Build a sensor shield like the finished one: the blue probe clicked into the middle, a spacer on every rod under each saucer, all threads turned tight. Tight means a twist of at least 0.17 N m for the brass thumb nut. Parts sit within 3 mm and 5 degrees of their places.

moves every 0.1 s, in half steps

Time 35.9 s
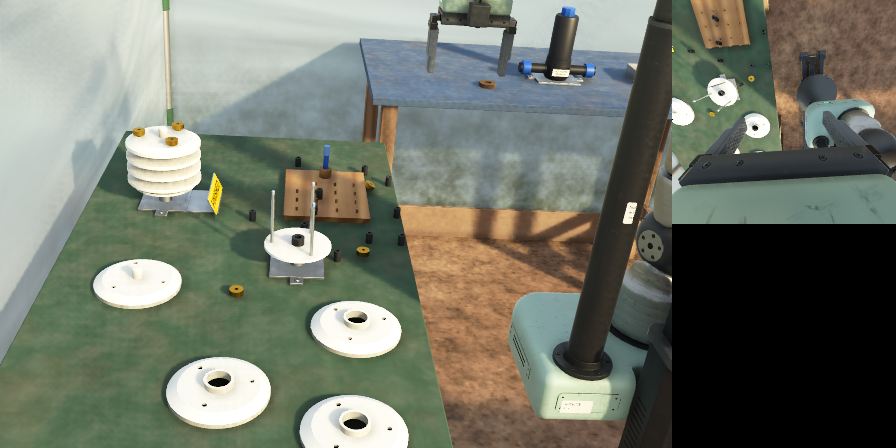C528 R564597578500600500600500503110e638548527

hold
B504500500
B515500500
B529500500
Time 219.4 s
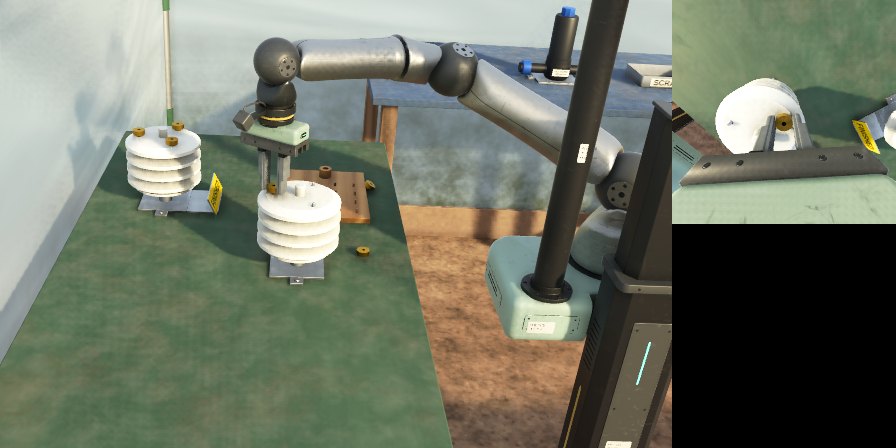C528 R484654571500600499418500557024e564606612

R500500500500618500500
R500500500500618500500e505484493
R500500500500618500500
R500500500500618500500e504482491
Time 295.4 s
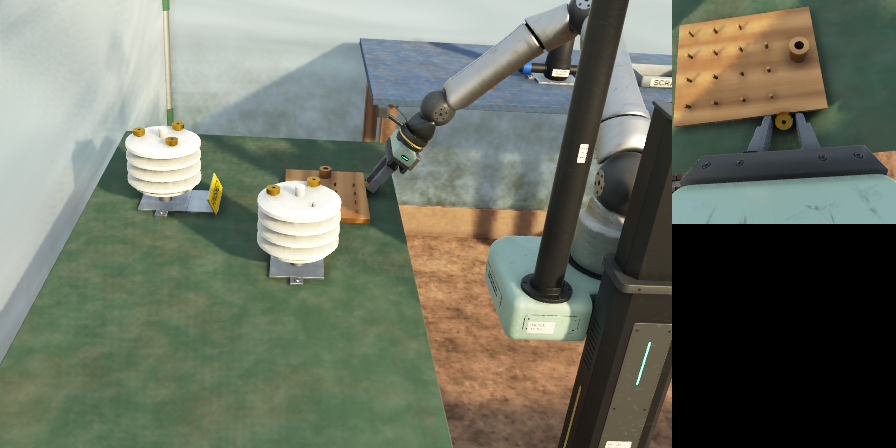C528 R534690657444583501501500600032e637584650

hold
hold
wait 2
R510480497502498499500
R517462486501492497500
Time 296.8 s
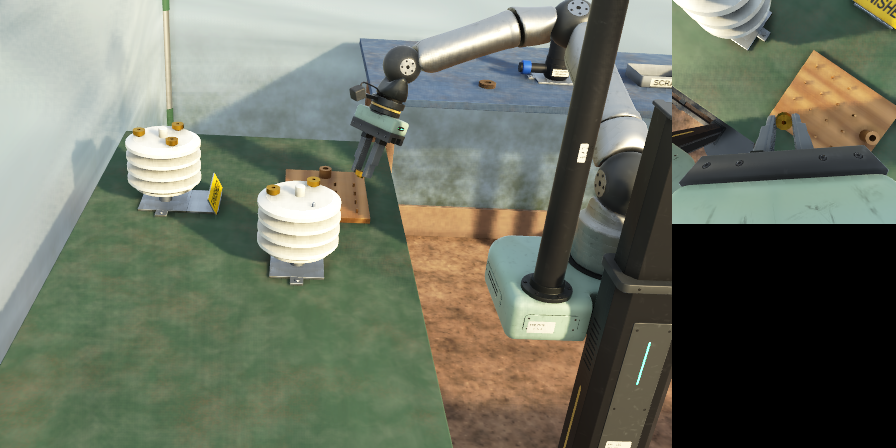C528 R525666620474593475430500571022e627592654

R463454399516428488500e395502470
R463454399517428490500e395500459
R464454401519430493500e397496446
R464454401519430496500e401494437
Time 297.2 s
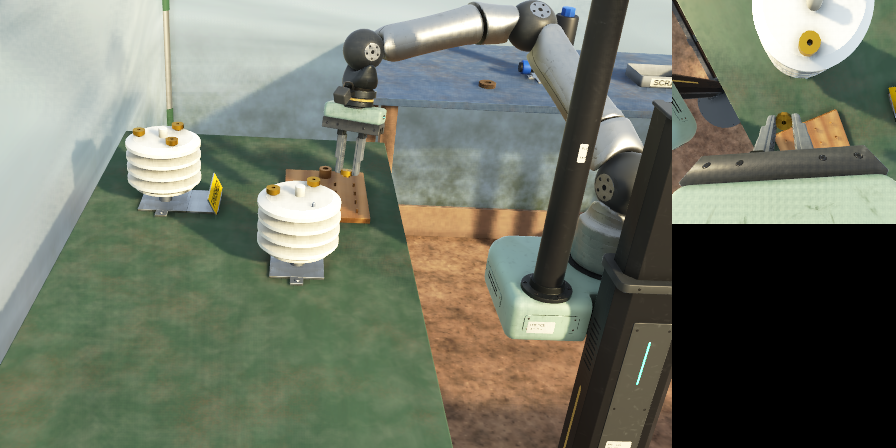C528 R517656598495598479403500524022e604592645

R464454401518432499500e407494431
R461456400519434501500e412494424
R460458398518438503500e420496417
R461466400516442504500e429498416
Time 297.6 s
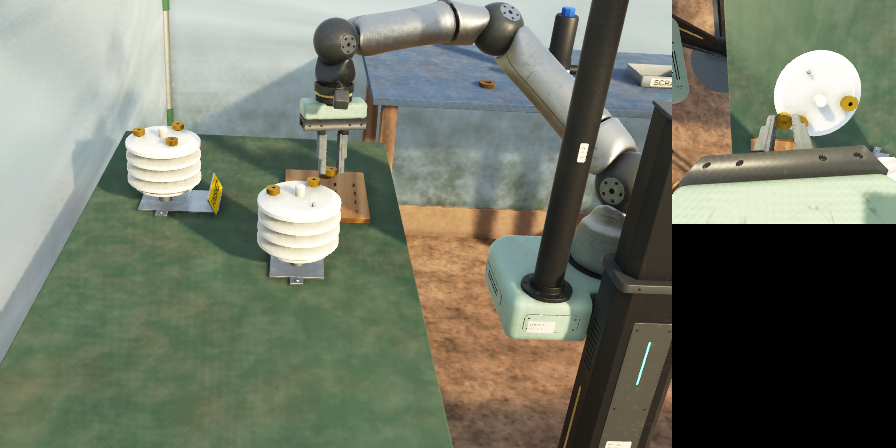C528 R510647579502600491402500479022e584591628

R466490413512452505500e441506430
R473518430507464505500e455514450
R484534461505480504500e474518478
R495536487
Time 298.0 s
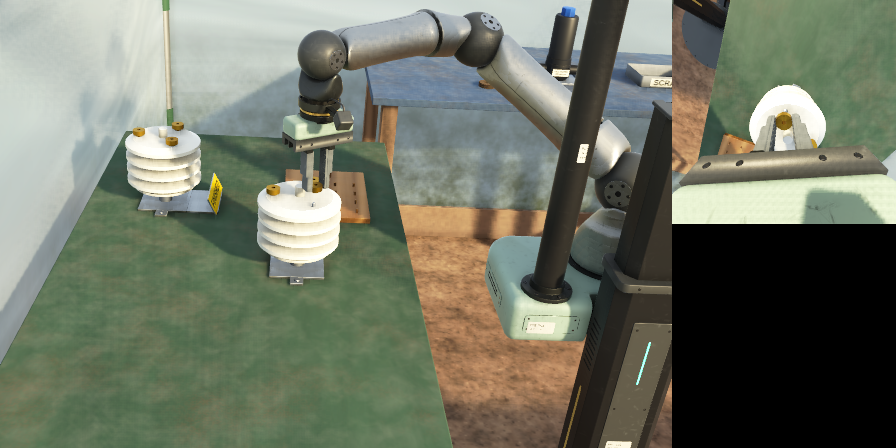C528 R503647561501600500415501448022e574593616

R500524500
hold
hold
hold
R500500500
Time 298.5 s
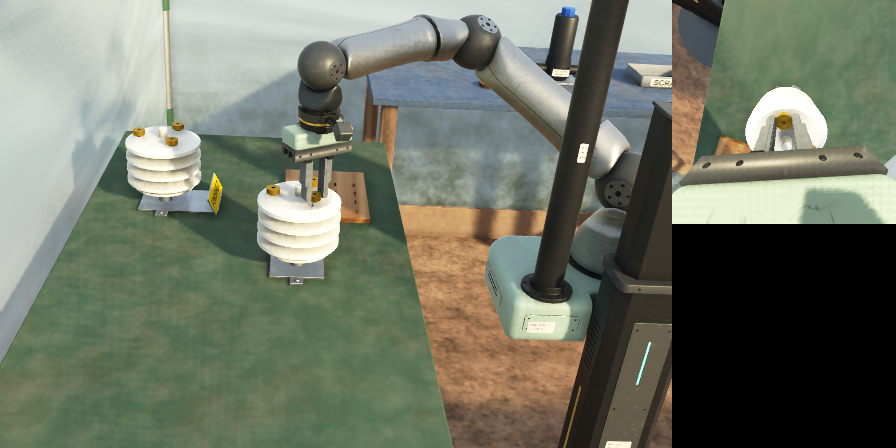C528 R503651561500600500415500447022e573594617

R500504500
R500508500
R501510502
R501510502
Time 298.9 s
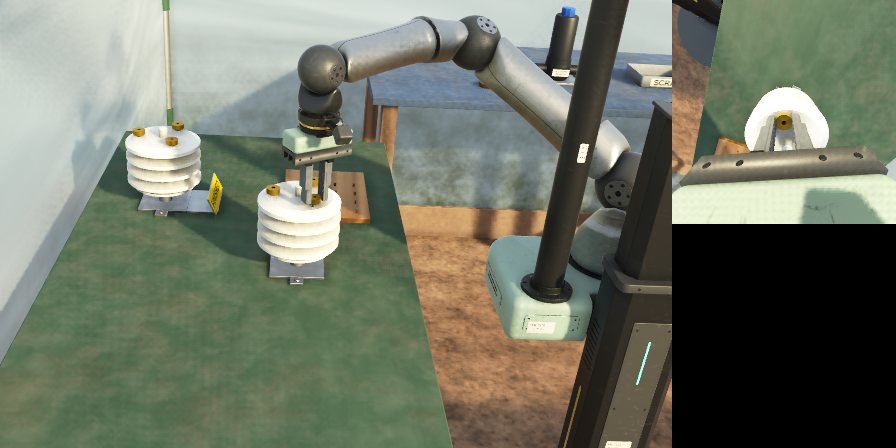C528 R503653561500600500415500447022e573595617

hold
R500500500
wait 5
R500500500500508500500
R500500500500548500500
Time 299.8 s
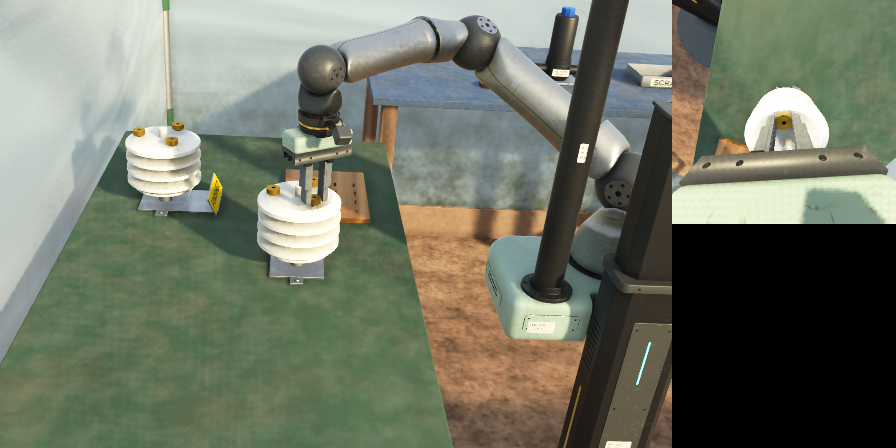C528 R503653561500600500414500449022e573595617

R500500500500590500500
R500500500500608500500e512472484
R500500500500612500500
R500500500500612500500
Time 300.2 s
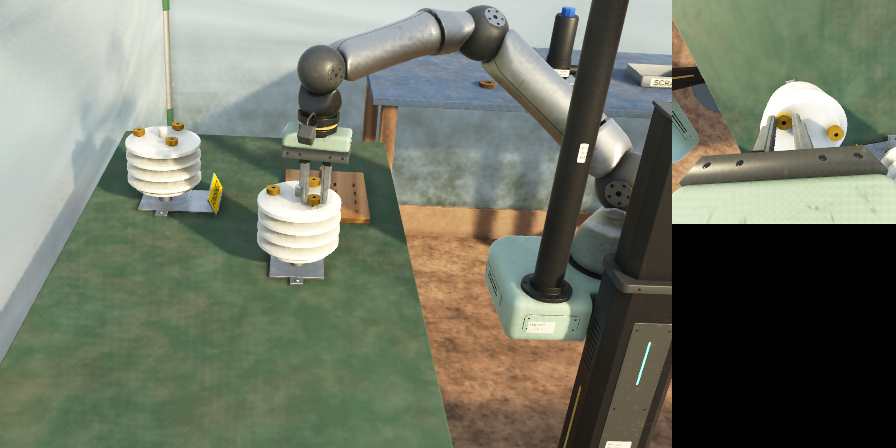C528 R503653561500600500403500523022e576588614

R500500500500612500500e513472479
R501500502500614500500
R501500502500612500500
R501500502500612500500e511474475
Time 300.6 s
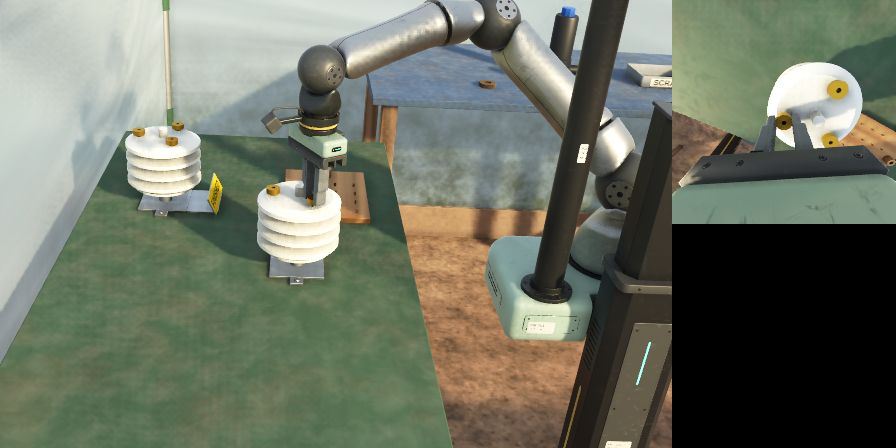C528 R503653561500600500453500588022e579582608

R500500500500612500500
R500500500500612500500
R501500502500614500500e511476471
R501500502500612500500
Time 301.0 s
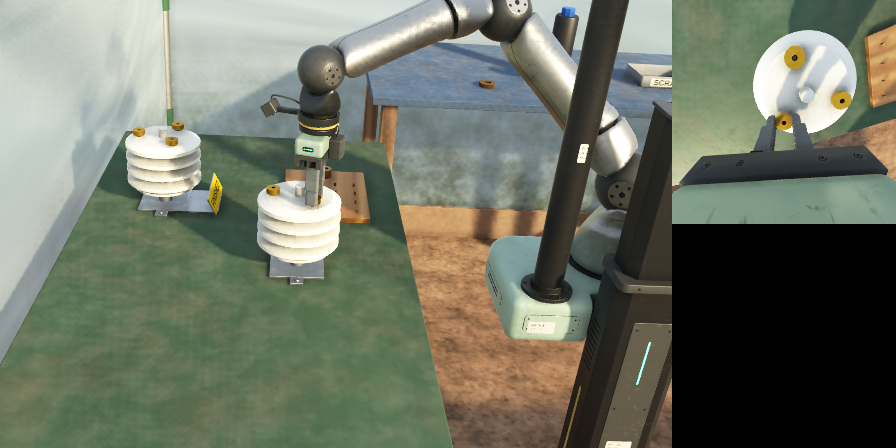C528 R503653561500600500536500593022e581576602

R500500500500612500500
R500500500500612500500e509482472
R500500500500612500500
R500500500500614500500
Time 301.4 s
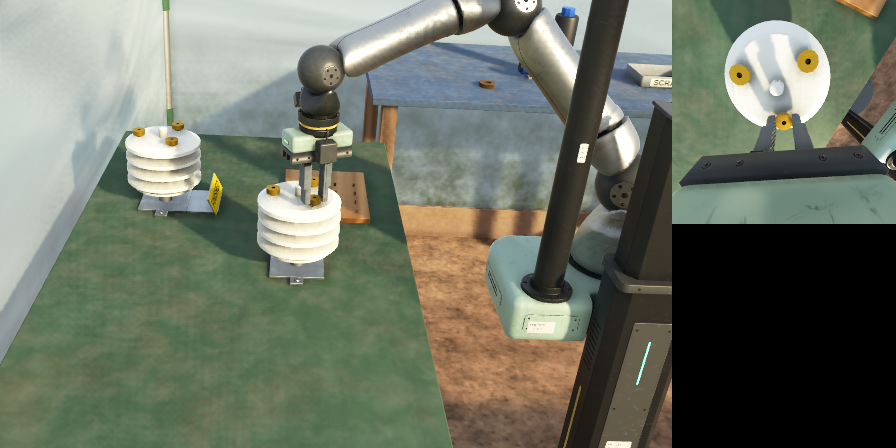C528 R503653561500600500594500534022e583572595

R500500500500614500500
R500500500500612500500e507488475
R500500500500612500500
R500500500500612500500
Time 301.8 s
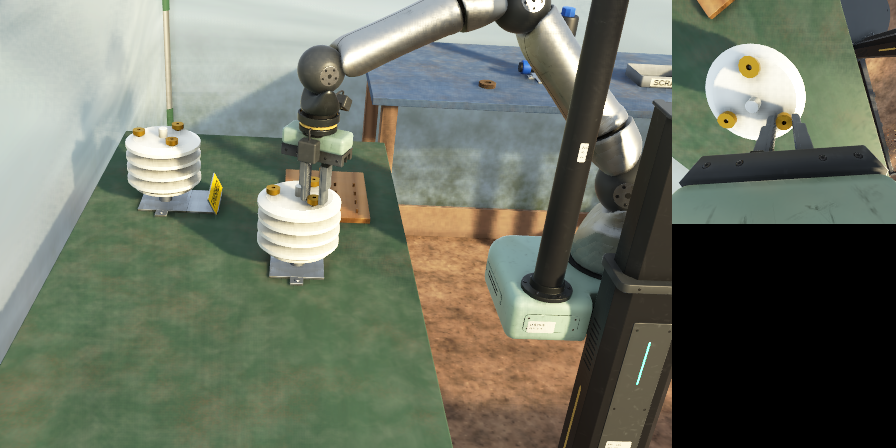C528 R503653561500600500587500451022e585569589

R500500500500604500500
R500500500500564500500
R500500500500522500500
R500500500500504500500
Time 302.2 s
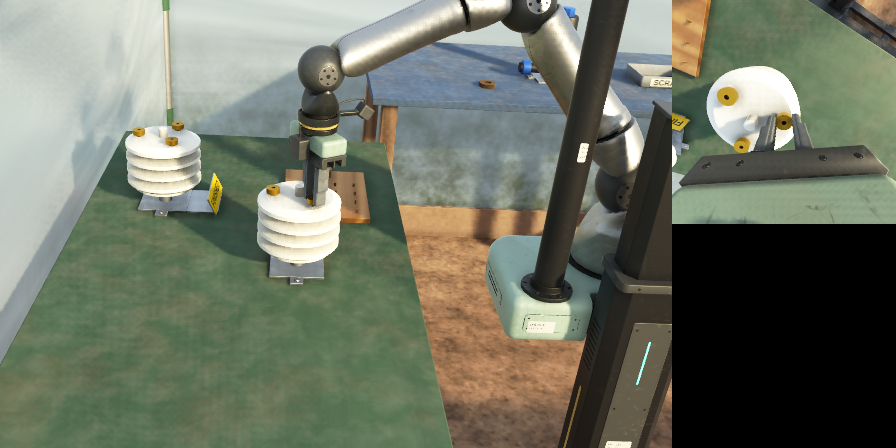C528 R503653561500600500553500415022e586568585

hold
R500500500500492500512
R500500500500450500500
R500500500500406500500e494510529
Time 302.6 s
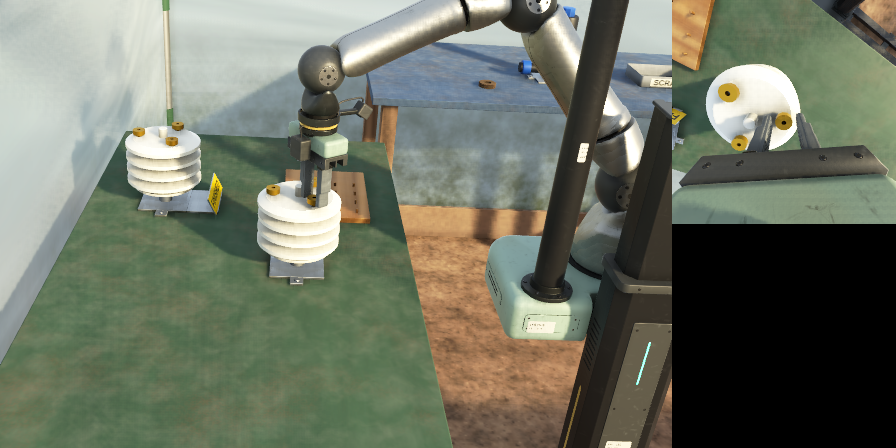C528 R503653561500600500565500424034e586568586

R500502500500386500500
R501502502500384500500
R502500499500382500500
R500500500500382500500e489518534
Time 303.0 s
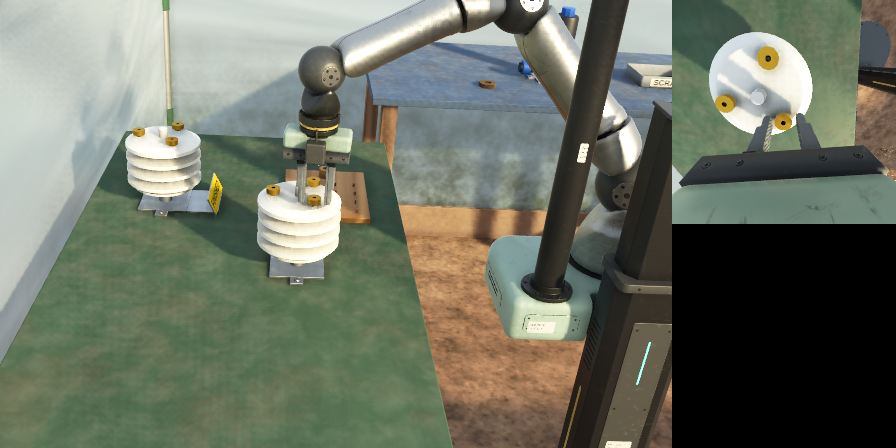C528 R503653561500600500600500491034e584570592

R500500500500382500500
R500500500500382500500
R500500500500382500500
R498502501502382499500e485524534
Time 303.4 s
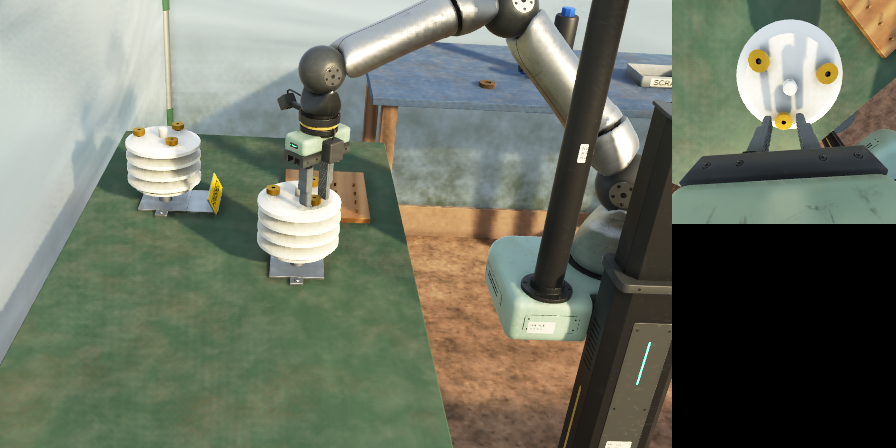C528 R503653561500600500561500579034e582574599

R500502500502382499500
R500502500500382500500
R500500500500382500500e488528532
R500500500500384500500
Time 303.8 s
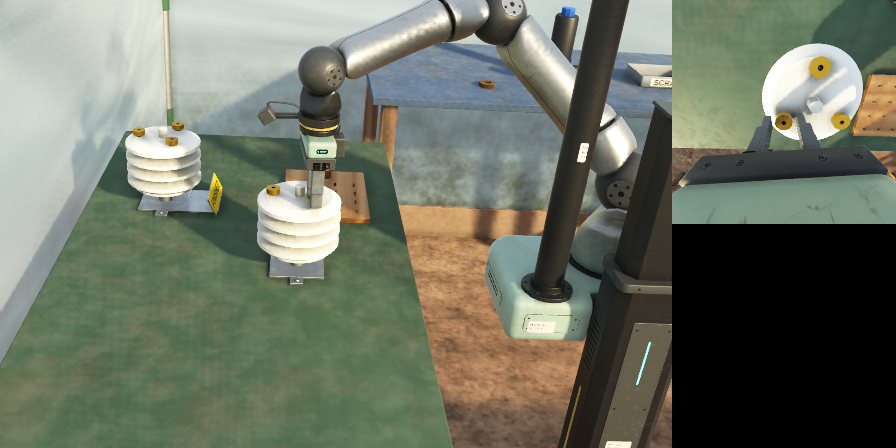C528 R503653561500600500487500599034e580580607

R500502500500384500500
R502500499500382500500e485532527
R500500500500382500500
R498502501502384499500
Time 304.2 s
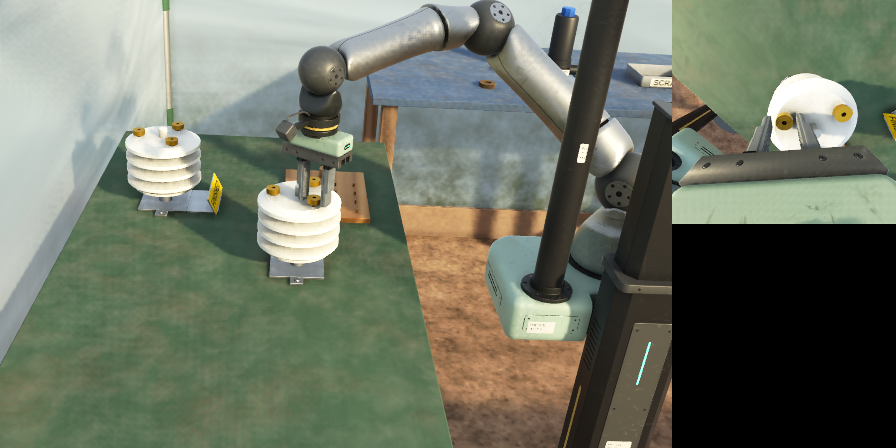C528 R503653561500600500414500552034e577587613

R500502500502382499500e484536521
R499502498500382500500
R500500500500382500500e487534521
R502500499500382500500
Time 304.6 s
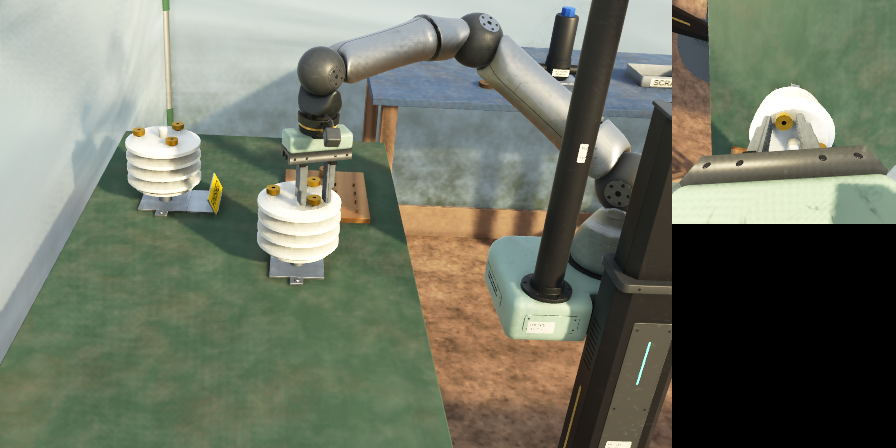C528 R503654561500600500406500466034e573594617

R500502500500382500500e488534516
R500500500500392500500
R500500500500432500500
R500500500
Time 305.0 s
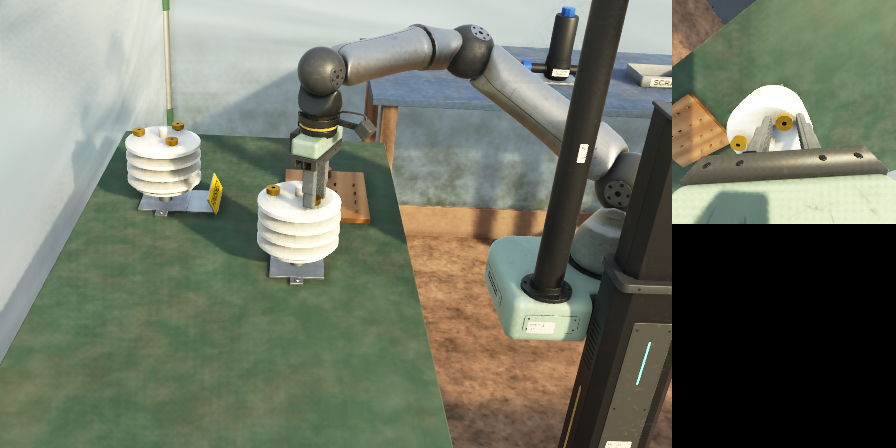C528 R503654561500600500464500407034e572600620

hold
hold
R500500500500550500466e502490496
R500500500500600500500
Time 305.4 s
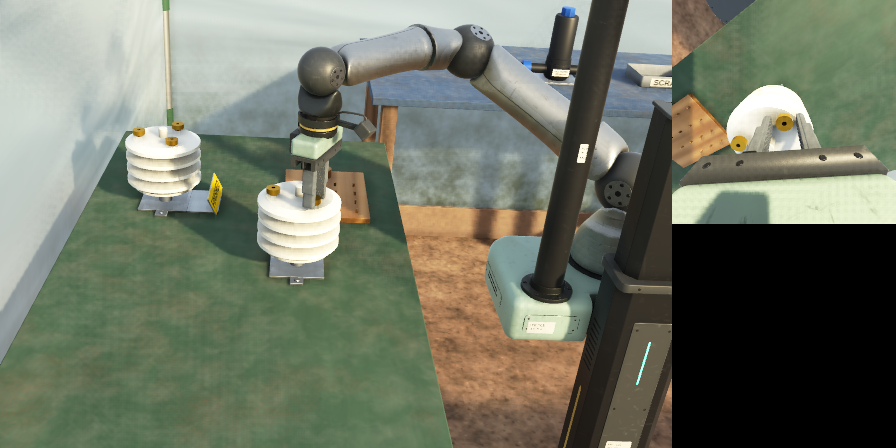C528 R503654561500600500451500413029e572599619

R500500500500616500500e511470487
R500500500500616500500
R500500500500618500500e513468483
R500500500500618500500
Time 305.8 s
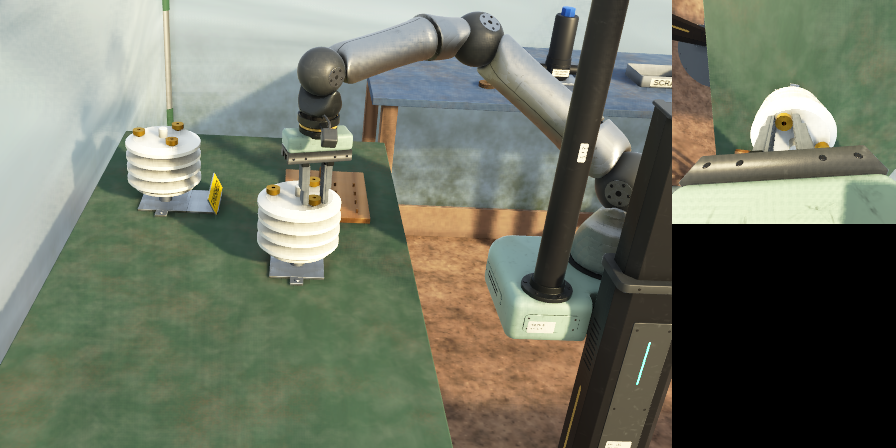C528 R503654561500600500402500482024e574592616

R500500500500618500500e513468479
R500500500500618500500
R500500500500618500500e512470477
R500500500500618500500
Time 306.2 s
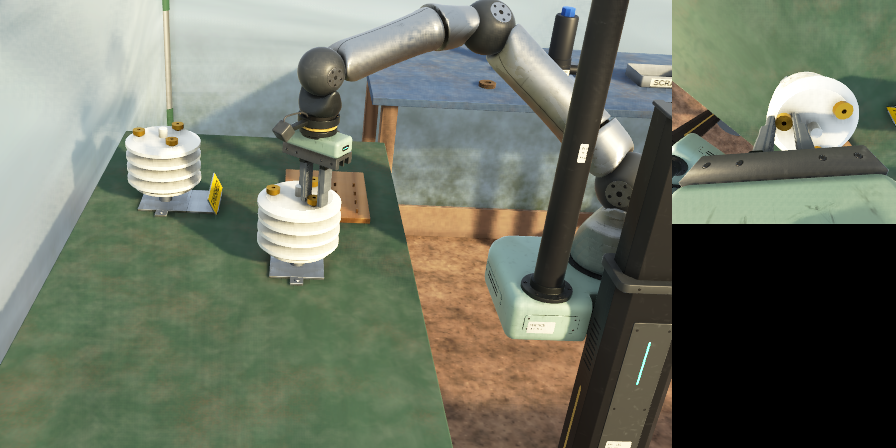C528 R503654561500600500425500566024e577585611

R500500500500618500500
R500500500500618500500e512472472
R500500500500618500500
R500500500500618500500
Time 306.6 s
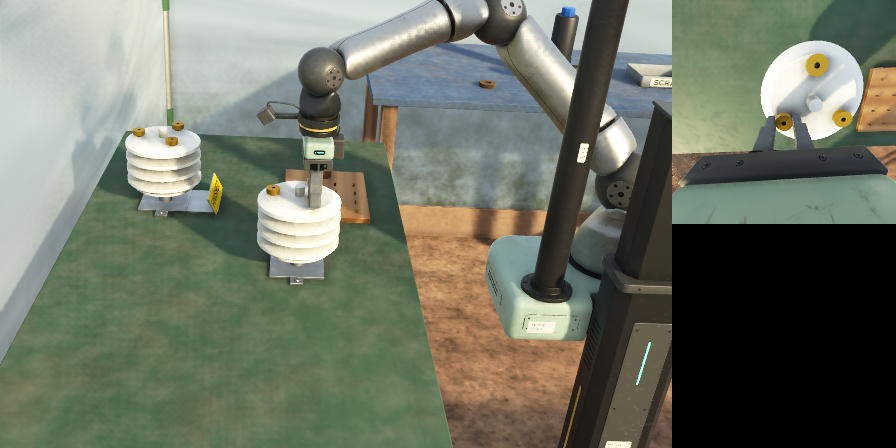C528 R503654561500600500493500600024e580578605

R500500500500618500500e511478471
R500500500500618500500
R500500500500616500500
R500500500500616500500
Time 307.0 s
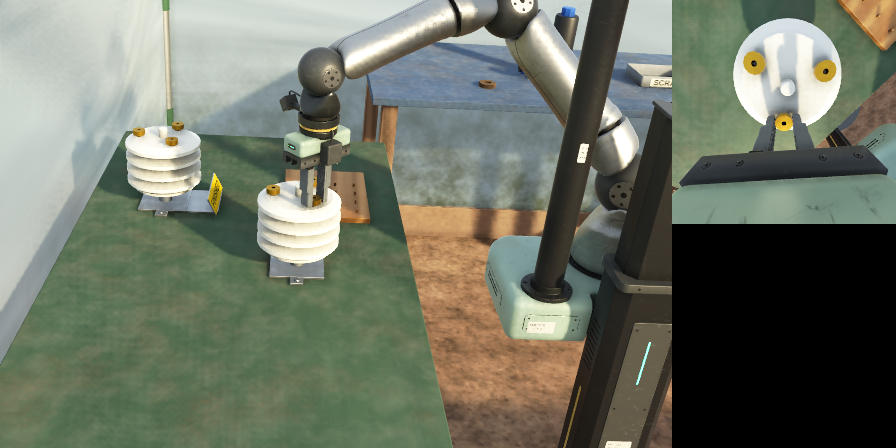C528 R503654561500600500581500559024e583573597

R500500500500618500500e509484472
R500500500500618500500
R501500502500618500500
R501500502500618500500
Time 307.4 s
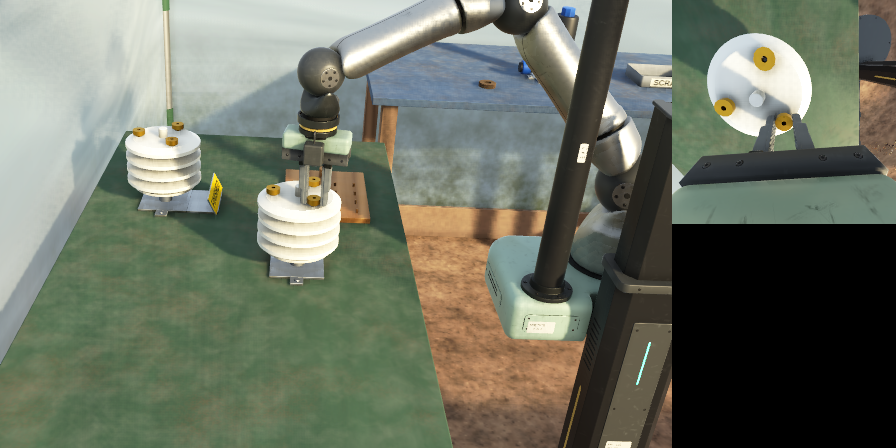C528 R503654561500600500596500474024e584570591

R501500502500618500500
R501500502500610500500e503492477
R501500502500568500500
R501500502500524500500
